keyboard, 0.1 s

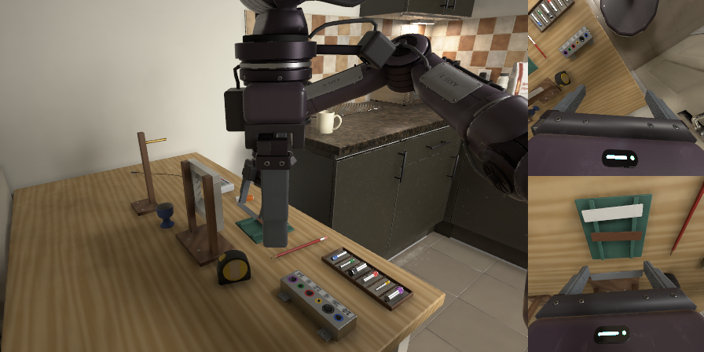R -39 398 758, -25 96 -16, 54 0 -84, 99. L 10 145 287, 0 100 0, -5 0 -100, 110. Camera 1275, -1 38 93, 100 2 0

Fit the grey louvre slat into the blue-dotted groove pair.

R> a13 r15 s5 k2 q1 j2 x4
